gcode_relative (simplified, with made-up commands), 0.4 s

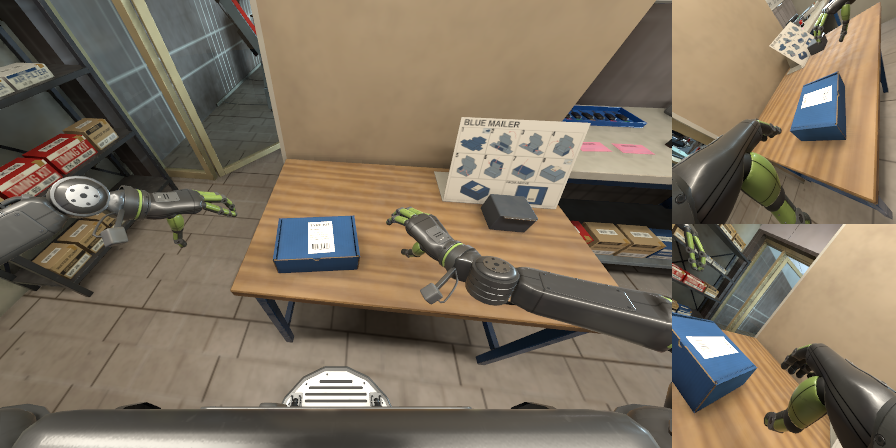R 439 -159 169, 51 26 -82, 72 39 57, 68, tips 15 5 125, 21 88 126, 4 88 125, -12 88 121, -28 90 109. L 449 315 191, 12 -12 -98, -61 77 -17, 96, tips 15 21 118, 21 -113 121, 4 -116 120, -12 -116 116, -28 -112 96. Base. Head 0 50. Camera 99 0 624, 64 0 -77, 0 -100 0

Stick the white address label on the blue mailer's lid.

T1 G91 G1 X-0.9 Y-0.5 Z1.1 A0.0 B0.0 C0.0 S67.7
T2 G91 G1 X-1.0 Y-0.5 Z0.9
